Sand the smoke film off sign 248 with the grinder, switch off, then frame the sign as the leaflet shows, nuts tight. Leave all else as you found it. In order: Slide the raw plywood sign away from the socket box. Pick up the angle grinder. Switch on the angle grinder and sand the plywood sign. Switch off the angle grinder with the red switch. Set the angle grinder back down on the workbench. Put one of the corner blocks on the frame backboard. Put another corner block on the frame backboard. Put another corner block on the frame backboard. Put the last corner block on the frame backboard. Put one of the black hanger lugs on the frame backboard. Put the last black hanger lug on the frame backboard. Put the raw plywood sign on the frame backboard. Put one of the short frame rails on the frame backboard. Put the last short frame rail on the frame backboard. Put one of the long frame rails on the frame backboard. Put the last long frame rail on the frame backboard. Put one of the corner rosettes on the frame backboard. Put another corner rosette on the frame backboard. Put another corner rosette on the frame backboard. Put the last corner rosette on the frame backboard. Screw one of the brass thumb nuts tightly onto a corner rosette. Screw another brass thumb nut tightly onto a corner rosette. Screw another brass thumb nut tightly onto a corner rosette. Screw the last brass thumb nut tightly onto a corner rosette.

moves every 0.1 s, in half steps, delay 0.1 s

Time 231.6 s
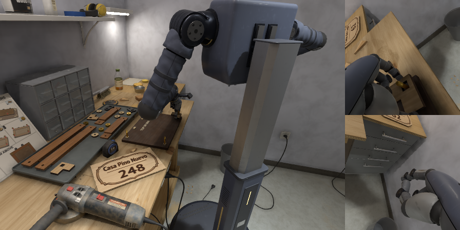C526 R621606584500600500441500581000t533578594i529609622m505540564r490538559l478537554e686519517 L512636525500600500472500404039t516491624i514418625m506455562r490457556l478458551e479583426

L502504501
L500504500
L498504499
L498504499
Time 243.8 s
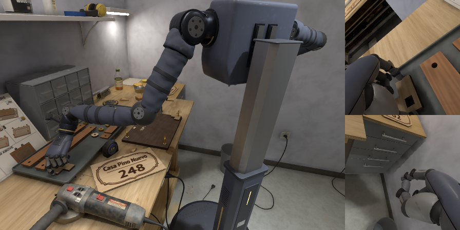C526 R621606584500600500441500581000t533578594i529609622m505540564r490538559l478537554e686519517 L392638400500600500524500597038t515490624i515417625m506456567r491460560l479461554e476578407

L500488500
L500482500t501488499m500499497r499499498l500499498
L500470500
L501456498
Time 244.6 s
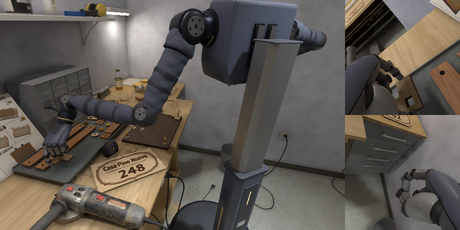C526 R621606584500600500441500581000t533578594i529609622m505540564r490538559l478537554e686519517 L393624401500600500527500596038t515490624i515417625m506455563r490458556l478459551e479578403

L539492522500536500500
L541498523500538500500
L541498523501538498500
L541496523501538498500
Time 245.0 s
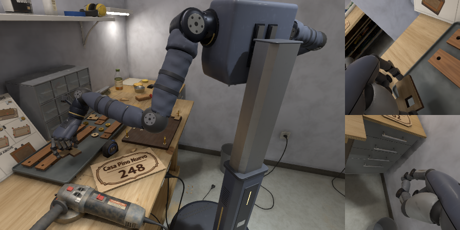C526 R621606584500600500441500581000t533578594i529609622m505540564r490538559l478537554e686519517 L401620405499600500551500586038t515490624i515417625m506455563r490458556l478459551e489579395

L538496524500536500500
L540498525500536500500e542486460
L541498523500538500500
L541498521500538500500
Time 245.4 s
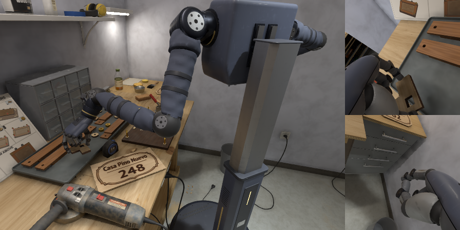C526 R621606584500600500441500581000t533578594i529609622m505540564r490538559l478537554e686519517 L410620411500600500573500568038t515490624i515417625m506455563r490458556l478459551e499577387

L539498522502536501500
L538498524503536499500
L539498522501538498500
L541498523500538500500
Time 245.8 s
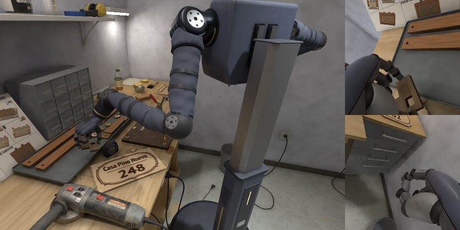C526 R621606584500600500441500581000t533578594i529609622m505540564r490538559l478537554e686519517 L419619416500600500590500544038t515490624i515417625m506455563r490458556l478459551e507573379

L541498523500536500500e524468462
L541498523500536500500
L539500522502538501500
L539500522503538499500
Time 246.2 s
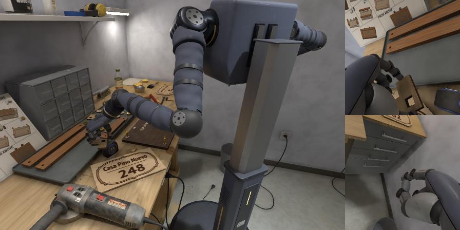C526 R621606584500600500441500581000t533578594i529609622m505540564r490538559l478537554e686519517 L429619422499600500599501513038t515490624i515417625m506455563r490458556l478459551e514564369

L530500517501528498500
L514500507500512500500
hold
hold
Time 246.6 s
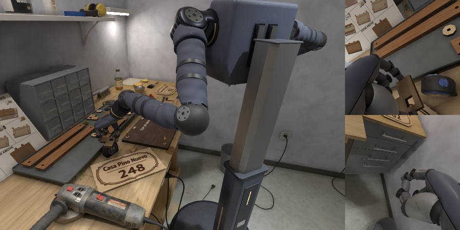C526 R621606584500600500441500581000t533578594i529609622m505540564r490538559l478537554e686519517 L434618425500600500600500496038t515490624i515417625m506455563r490458556l478459551e515561366

L516500510500516500500
L533500520500532500500
L541500523500538500500
L541498523503538499500e509472480
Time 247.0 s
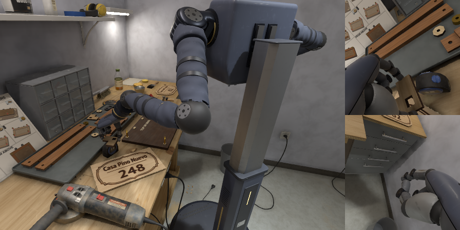C526 R621606584500600500441500581000t533578594i529609622m505540564r490538559l478537554e686519517 L438619427500600500599500484038t515490624i515417625m506455563r490458556l478459551e516557363

L541500523501538498500e515482488
L541502523500536500500t499503501i499497501m500501511r500502510l501502509e517486493
L539502522500536500500t499505501i499495501e517490493
L539502522500538500500e515492495
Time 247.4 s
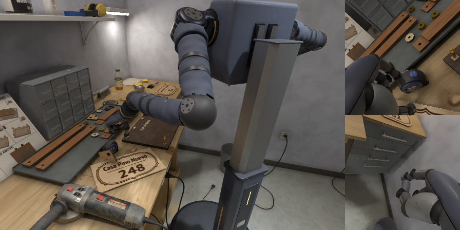C526 R621606584500600500441500581000t533578594i529609622m505540564r490538559l478537554e686519517 L447619432500600500590500456022t516479624i516427625m506456565r490459558l479460553e518552360

L540500525502538501500m500500503r500500502l500500502e505486491
L541500523503538499500e495482490
L539502522501538498500e487482489
L539502522500536500500e472474484
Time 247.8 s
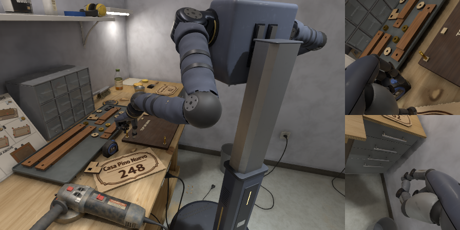C526 R621606584500600500441500581000t533578594i529609622m505540564r490538559l478537554e686519517 L456619437500600500573500432029t515484625i515423626m506457574r490460566l479461560e520550359

L539502522500536500500e456468480
L539504522501538498500
L538504524501538498500
L539504522500536500500
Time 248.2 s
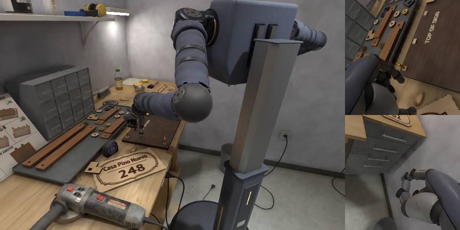C526 R621607584500600500441500581000t533578594i529609622m505540564r490538559l478537554e686519517 L465619442500600500551500414029t515484625i515423626m506457574r490460566l479461560e511544355

L539502522500536500500
L541502523501538498500e442482501
L541504523501538498500e440486507
L538504524500536500500e435488511
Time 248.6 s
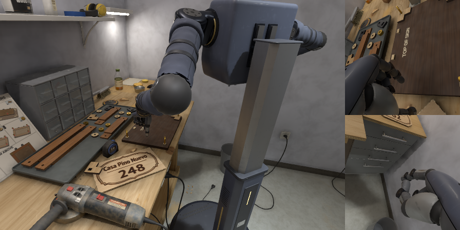C526 R621606584500600500441500581000t533578594i529609622m505540564r490538559l478537554e686519517 L474620447500600500524500403029t515484625i515423626m506457574r490460566l479461560e499539354

L538504524500536500500e431490516
L541502523501538498500e429492520
L541502523501538498500e429494526
L537506521500534500500
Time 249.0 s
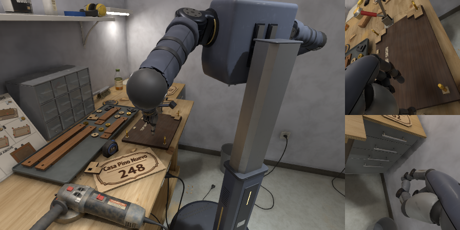C526 R621607584500600500441500581000t533578594i529609622m505540564r490538559l478537554e686519517 L484621453500600500492500400029t515484625i515423626m506457574r490460566l479461560e481537359

L524516515500524500500
L514522509501514498500
L506516502
hold
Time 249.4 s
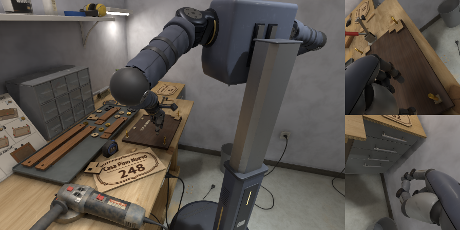C526 R621606584500600500441500581000t533578594i529609622m505540564r490538559l478537554e686519517 L488624456500600500476500403029t515484625i515423626m506457574r490460566l479461560e475539363

L500500500500500500500
hold
hold
hold
hold
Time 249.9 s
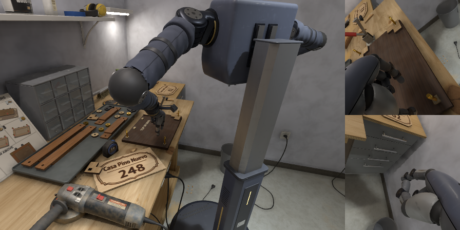C526 R621606584500600500441500581000t533578594i529609622m505540564r490538559l478537554e686519517 L489625456500600500476500403029t515484625i515423626m506457574r490460566l479461560e474539364

L500456500
L501420498
L503442499
hold
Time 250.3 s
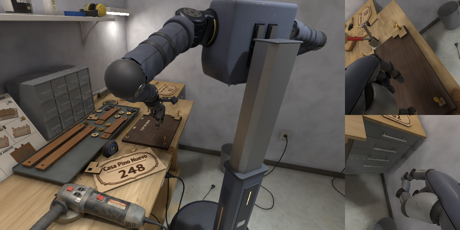C526 R621606584500600500441500581000t533578594i529609622m505540564r490538559l478537554e686519517 L489614456500600500476500403029t515484625i515423626m506457574r490460566l479461560e473533362

L500498500
hold
B500500501
B500500507
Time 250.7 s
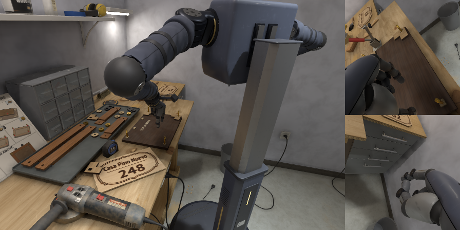C526 R621606584500600500441500581000t533578594i529609622m505540564r490538559l478537554e686519517 L489614456500600500476500403029t515484625i515423626m506457574r490460566l479461560e473532361

B500500518
B500500530
R497500501 B500500542
R496500501 B500500552
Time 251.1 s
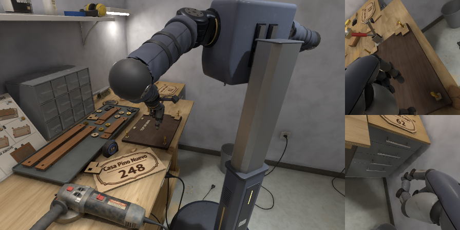C526 R611607587500600500436500577000t533578594i529609622m505540564r490538559l478537554e682519522 L488613451500600500482500402029t515484625i515423626m506457574r490460566l479461560e477532357

B500500560
L499500497 B500500567
R498498499 B500500572
B500500574
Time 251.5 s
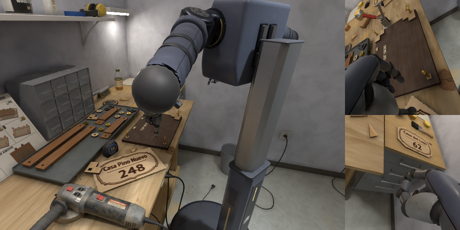C526 R581607592500600500422500563000t533578594i529609622m505540564r490538559l478537554e665519541 L486613434500600500502500400029t515484625i515423626m506457574r490460566l479461560e493532341

B500500575
B500500574
B500500570
B500500563
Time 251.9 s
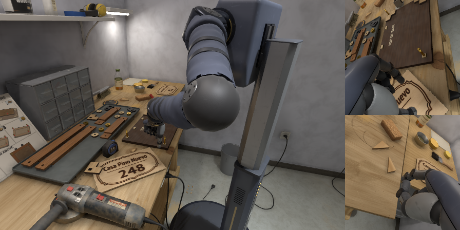C526 R545606590500600500410500543000t533578594i529609622m505540564r490538559l478537554e638519560 L489614415500600500525500403029t515484625i515423626m506457574r490460566l479461560e517532325

B500500556
B500500547
R502500501 B500500536
B500500524
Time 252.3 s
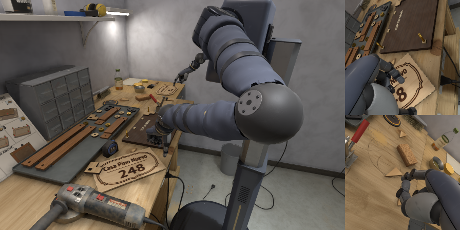C526 R521606583500600500404500528000t533578594i529609622m505540564r490538559l478537554e616519570 L494614401500600500540500408029t515484625i515423626m506457574r490460566l479461560e538532317

R504500501 L499500502 B500500513
hold
hold
L497500501 B500500500
